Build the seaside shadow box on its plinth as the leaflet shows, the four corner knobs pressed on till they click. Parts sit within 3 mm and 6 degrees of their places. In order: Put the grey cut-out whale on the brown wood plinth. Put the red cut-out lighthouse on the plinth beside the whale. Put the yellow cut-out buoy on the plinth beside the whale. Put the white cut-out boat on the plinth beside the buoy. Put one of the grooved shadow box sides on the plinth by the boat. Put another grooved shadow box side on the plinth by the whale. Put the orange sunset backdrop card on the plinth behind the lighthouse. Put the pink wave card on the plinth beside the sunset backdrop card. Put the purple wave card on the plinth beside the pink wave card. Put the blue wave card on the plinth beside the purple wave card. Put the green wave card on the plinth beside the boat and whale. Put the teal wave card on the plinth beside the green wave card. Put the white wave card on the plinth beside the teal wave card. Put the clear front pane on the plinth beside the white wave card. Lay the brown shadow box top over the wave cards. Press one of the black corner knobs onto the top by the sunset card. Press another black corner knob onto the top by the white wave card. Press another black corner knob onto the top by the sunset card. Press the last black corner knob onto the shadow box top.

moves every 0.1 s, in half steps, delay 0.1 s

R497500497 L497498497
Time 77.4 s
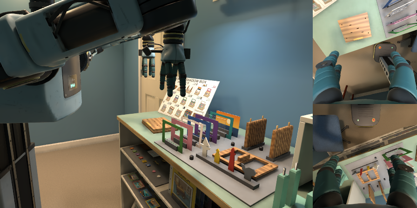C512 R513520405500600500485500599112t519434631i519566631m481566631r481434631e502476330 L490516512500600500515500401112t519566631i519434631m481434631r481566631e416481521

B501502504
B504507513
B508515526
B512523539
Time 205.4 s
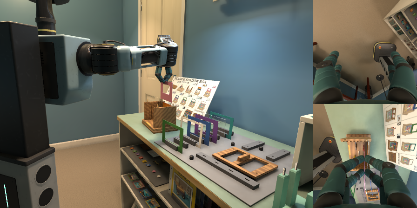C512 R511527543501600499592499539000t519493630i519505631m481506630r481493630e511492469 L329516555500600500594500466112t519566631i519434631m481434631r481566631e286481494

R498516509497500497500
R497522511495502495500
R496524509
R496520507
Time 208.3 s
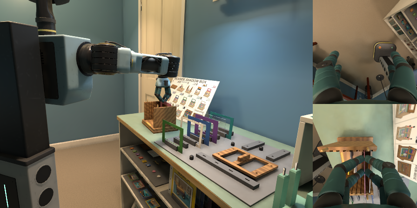C512 R511557544501600502592498538000t519493630i519505631m481506631r481493630e513504466 L329516555500600500594500466112t519566631i519434631m481434631r481566631e286481494

hold
Rt500505498i500490495m500492496r500508496
Rt500502499i500497498m500497499r500503499
Rt500499500i500501500m500501500r500499500
Rt500497500i500503500m500503500r500497500
Rt500495500i500505500m500505500r500495500
Rt500493500i500509500m500508500r500493500
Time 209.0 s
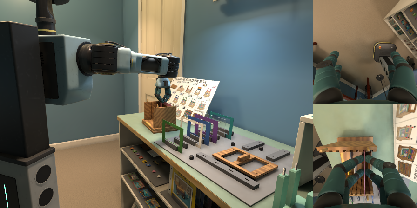C512 R511557544501600502592498538000t519491630i519507631m481507631r481491630e513504466 L329516555500600500594500466112t519566631i519434631m481434631r481566631e286481494

Rt500496500i500507500r500496500
Ri500504500m500504500
hold
hold
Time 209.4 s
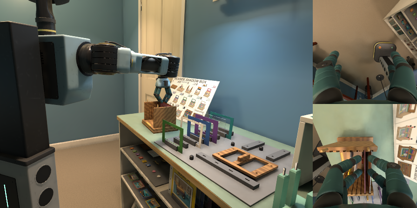C512 R511557544501600502592498538013t519485630i519514631m481514631r481486630e513504466 L329516555501600500594500466112t519566631i519434631m481434631r481566631e286481494

R503496495t500499500i500501500m500502500r500499500
R508494490
R519486479500498500500i500501500
R532480463500496500500
R550474442500494500500
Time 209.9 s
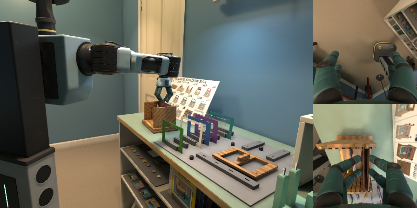C512 R513555541501600502592498539015t519484631i519515631m481516631r481485630e515504464 L329516555501600500594500466112t519566631i519434631m481434631r481566631e286481494

R568472423498494500500
R582478407498492500500
R590486399499490502500
R595498394499490502500e533494409
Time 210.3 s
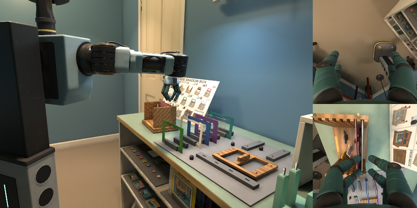C512 R526551527501600502590498543015t519484631i519515631m481516631r481485630e522503450 L329516555501600500594499466112t519566631i519434631m481434631r481566631e286481494

R595510392498490500500e527492409
R595518392498492500500
R593524394498490500500
R590526397496492501500
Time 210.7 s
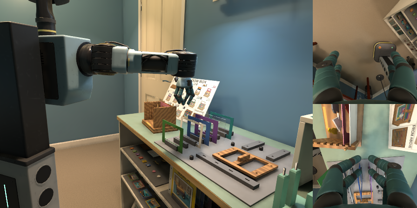C512 R540553512500600501588499547015t519484630i519515631m481516631r481485630e525502437 L329516555501600500594500466112t519566631i519434631m481434631r481566631e286481494

R586524405496492501500
R570520419498494500500
R554516437498494500500
R534510461
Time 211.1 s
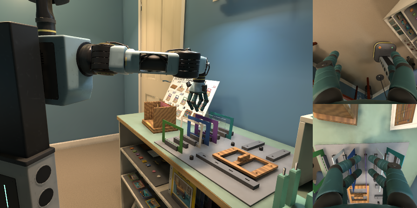C512 R555558495499600500585500552015t519484631i519515631m481516631r481485630e526502424 L329516555500600500594500466112t519566631i519434631m481434631r481566631e286481494

R519504477
hold
hold
hold
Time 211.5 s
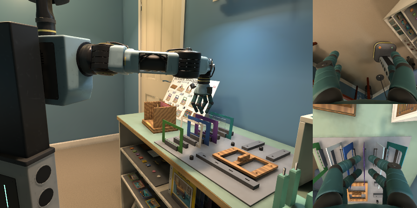C512 R558559492500600499585501553015t519484630i519515631m481516631r481485630e526502423 L329516555500600500594500466112t519566631i519434631m481434631r481566631e287481494

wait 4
R498498500
hold
hold
R498500499
hold
hold
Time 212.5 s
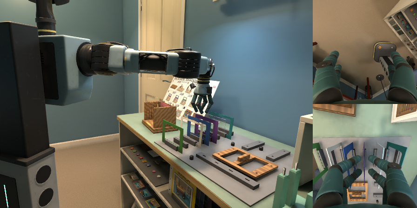C512 R558559493500600499585501553015t519484630i519515631m481516631r481485630e526502423 L329516555500600500594500466112t519566631i519434631m481434631r481566631e287481494

R498504499
R495512497
R493522498502500500500
R493530498
R495528497
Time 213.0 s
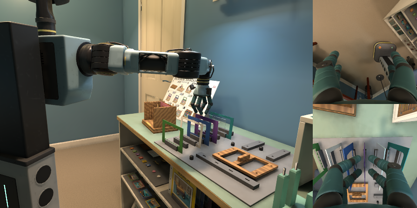C512 R557561492500600500585500553015t519484630i519515631m481516631r481485630e526502422 L329516555500600500594500466112t519566631i519434631m481434631r481566631e287481494

R498520499
R500512498
hold
hold
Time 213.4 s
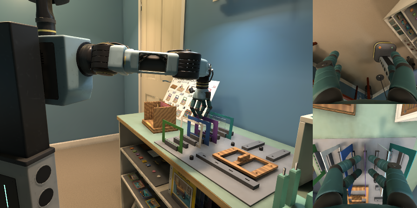C512 R557565492500600500585500553015t519484630i519515631m481516631r481485630e526503422 L329516555500600500594500466112t519566631i519434631m481434631r481566631e287481494

R498498499
hold
Rt500504500i500495500m500495500r500504500
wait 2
Rt500504500i500495500m500495500r500504500
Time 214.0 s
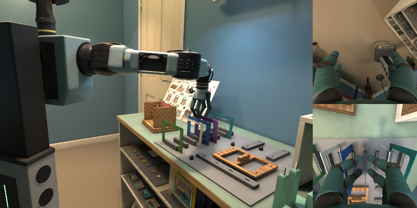C512 R557565492500600500585500553008t519488631i519512631m481512631r481488630e526503422 L329516555500600500594500466112t519566631i519434631m481434631r481566631e287481494

Ri500495500m500495500
Rt500504500i500495500r500504500
Rt500504500i500495500m500495500r500504500
hold
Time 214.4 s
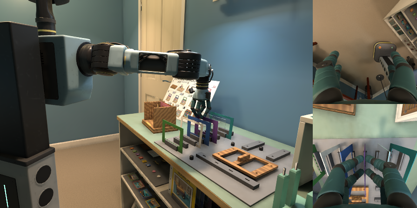C512 R557565492500600500585500553000t519492631i519507631m481507631r481492631e526503422 L329516555500600500594500466112t519566631i519434631m481434631r481566631e287481494

Rt500501500i500497499m500498499r500501500
Rt500503498i500492496m500493496r500506497
Rt500507496i500488493m500489493r500511494
Rt500508496i500487493m500488494r500512494
Ri500488494
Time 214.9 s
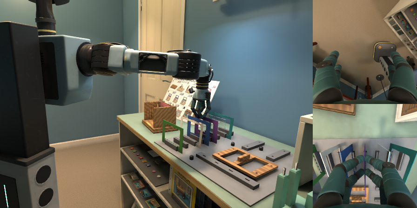C512 R557565492500600500585500553000t519492630i519505631m481506630r481493630e526503422 L329516555500600500594500466112t519566631i519434631m481434631r481566631e287481494

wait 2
R500496498
R500490498
R498474499
R494456500
R487430499
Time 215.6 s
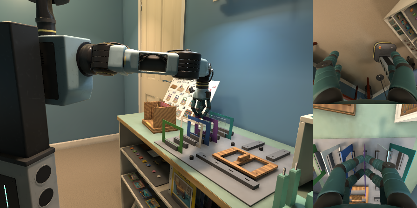C512 R557563492500600500585500553000t519492630i519505631m481506630r481493630e526503422 L329516555500600500594500466112t519566631i519434631m481434631r481566631e287481494

R478410501
R466394504500502498500
R451388510
R436394516498504500500
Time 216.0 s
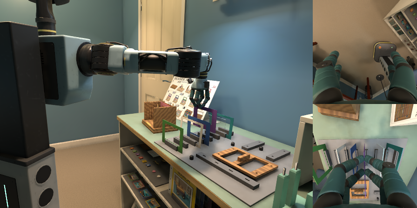C512 R553547493501600501585499552000t519492630i519505631m481506630r481493630e526500421 L329516555500600500594500466112t519566631i519434631m481434631r481566631e287481494

R421404522498506500500e500482525
R409420531498508500500e500482533
R400434543500508500500e499484546
R395452557500508500500e497488565
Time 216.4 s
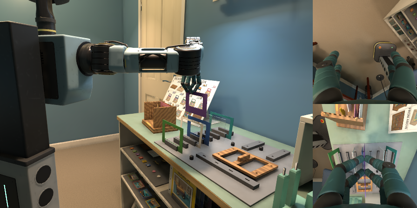C512 R542533497501600500587499550000t519492630i519505631m481506630r481493630e526498424 L329516555500600500594500466112t519566631i519434631m481434631r481566631e286481494

R396466569500510502500e495490578
R401480584499510502500
R410490594500510502500
R421500604500510500500
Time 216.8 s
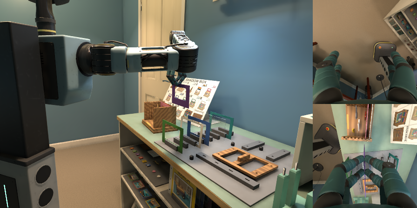C512 R524526508501600500589499545000t519492630i519505631m481506630r481493630e526496436 L329516555500600500594500466112t519566631i519434631m481434631r481566631e287481494

R433504611500510500500
R445506611502508500500
R458504605502506500500
R472504585502506500500
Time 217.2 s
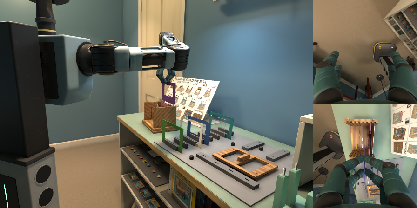C512 R511527529500600499592500540000t519492630i519505631m481506630r481493630e517495459 L329516555500600500594500466112t519566631i519434631m481434631r481566631e286481494

R483502564
R493502539
R499500521
hold
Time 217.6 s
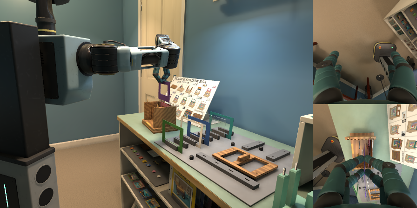C512 R508527540500600498593501538000t519492630i519505631m481506630r481493630e512494468 L329516555500600500594500466112t519566631i519434631m481434631r481566631e286481494

hold
R501500498
R501500498502500500500
hold
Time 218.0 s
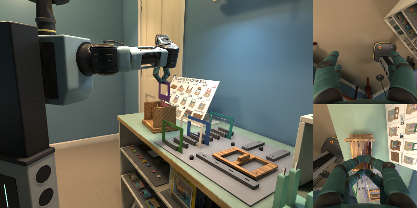C512 R508527541501600499593500538000t519492630i519505631m481506630r481493630e512494468 L329516555500600500594500466112t519566631i519434631m481434631r481566631e286481494

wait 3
R501500496
hold
hold
R501498496
Rm500490496
hold
hold
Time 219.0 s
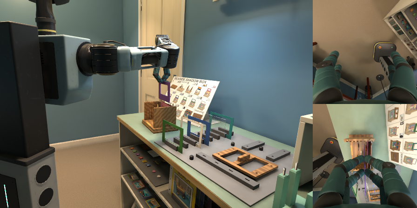C512 R508527541501600500593500538000t519492630i519505631m481506631r481493630e512494467 L329516555500600500594500466112t519566631i519434631m481434631r481566631e286481494

R500504500498502499500
R499510502
R496518509495502497500
R493522512493500496500
R495522512e481496523
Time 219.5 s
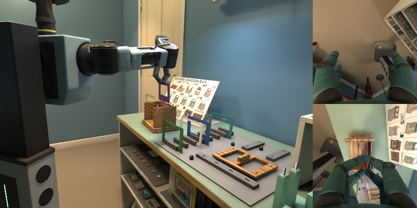C512 R508529542501600498593499537000t519492630i519505631m481506631r481493630e511494469 L329516555500600500594500466112t519566631i519434631m481434631r481566631e286481494

R496520507495500497500
R497516505
R497514503
R499514502502500500500
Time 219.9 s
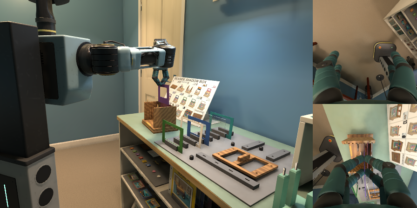C512 R507532544503600494593499537000t519492630i519505631m481506631r481493630e509494472 L329516555500600500594500466112t519566631i519434631m481434631r481566631e286482494

R500514498504500501500
R502514493507500502500
R503510489507500502500
R505508488507500502500
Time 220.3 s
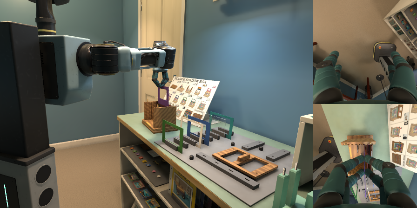C512 R507535544503600496593499537000t519492630i519505631m481506631r481493630e509495471 L329516555501600500594500466112t519566631i519434631m481434631r481566631e286481494

hold
R502502493
hold
hold
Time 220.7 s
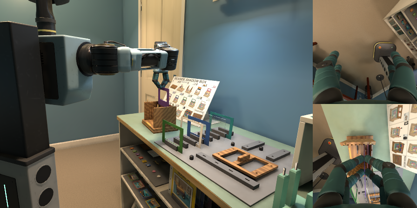C512 R507536543502600499593498537000t519492630i519505631m481506631r481493630e511496469 L329516555500600500594500466112t519566631i519434631m481434631r481566631e286481494

hold
R501506496500500502500
R501514496
R502532493502500501500
R502548493
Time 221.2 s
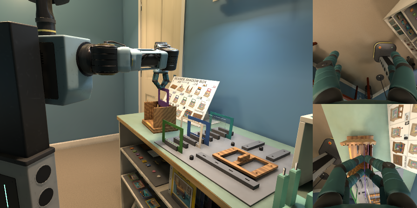C512 R507538543501600499593499537000t519492630i519505631m481506631r481493630e512497468 L329516555500600500594500466112t519566631i519434631m481434631r481566631e286481494

R502568493
R501576496
R501574496
R499564496
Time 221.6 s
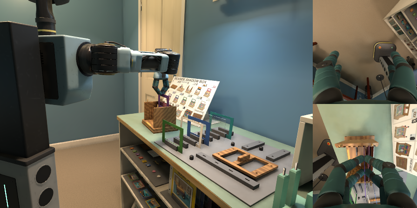C512 R508549542501600500593499537000t519492630i519505631m481506631r481493630e513503466 L329516555501600500594500466112t519566631i519434631m481434631r481566631e286481494

R499544496
R500528498
hold
hold
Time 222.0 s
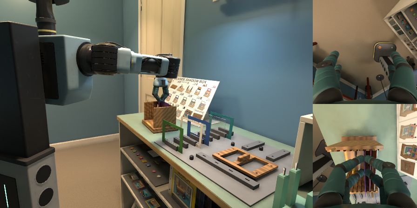C512 R507556542501600500593499537000t519492630i519505631m481506631r481493630e513505466 L329516555500600500594500466112t519566631i519434631m481434631r481566631e286481494

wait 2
Ri500489495m500489495
Rt500505497i500492496m500492496r500508496
Rt500502499i500497499m500497499r500503499
Rt500499500i500501500m500501500r500499500
Rt500497500i500503500m500503500r500497500
Rt500495500i500505500m500505500r500495500
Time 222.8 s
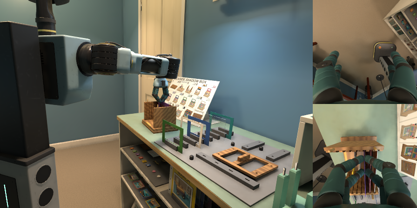C512 R507557542501600500593499537000t519492630i519506631m481507631r481492630e513506466 L329516555500600500594500466112t519566631i519434631m481434631r481566631e286481494

Rt500494500i500509500m500508500r500494500
Rt500496501i500507500m500506500
Ri500504500
hold
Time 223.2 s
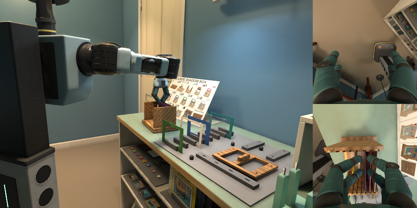C512 R507557542501600500593499537013t519485631i519514631m481514631r481486631e513506466 L329516555500600500594500466112t519566631i519434631m481434631r481566631e286481494

hold
R503498495
R507496488
R517488475500498500500
R527482458500496500500
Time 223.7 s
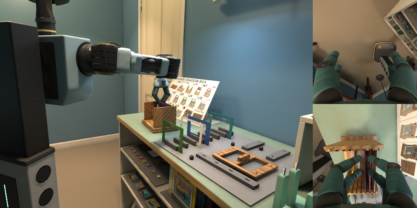C512 R508557542501600500593499537013t519485631i519514631m481515631r481485631e513505465 L329516555500600500594500466112t519566631i519434631m481434631r481566631e286481494

R544474436500494502500e536486439
R559470413500492502500e544486419
R571470396500490502500e545486406
R577476386498490500500e539488393
